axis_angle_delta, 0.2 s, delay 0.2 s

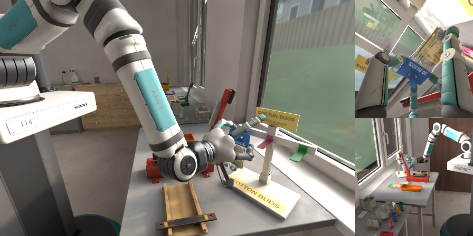R 723 161 153, 58 81 -9, -76 58 29, 68, tips 0 -41 147, 99 -32 140, 26 38 147, -23 31 146, -97 -32 141. Base. Camera 660 -343 386, -25 92 -32, 97 25 -2

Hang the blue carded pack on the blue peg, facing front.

position: -0.1 -0.1 -0.2; gripper: 5.3; thumb: 0.0 0.4 -0.1; index: 0.4 -0.1 -0.3; middle: -0.3 -0.7 -0.1; ring: 0.0 0.0 0.0; little: 0.0 0.0 0.0
base: 0.0 0.0 0.0
